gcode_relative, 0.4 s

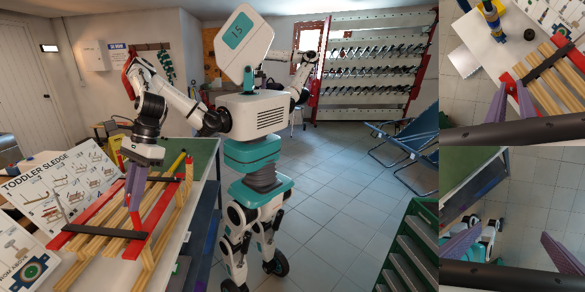R 320 -300 366, 0 0 -100, 0 -100 0, 128. L -135 612 267, -11 40 -91, 97 25 0, 20. Base. Camera -613 659 602, 75 -53 -40, -59 -81 -4

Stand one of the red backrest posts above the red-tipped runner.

T2 G91 G1 X0.6 Y0.0 Z-22.0 A0.0 B0.0 C0.0 S0.0
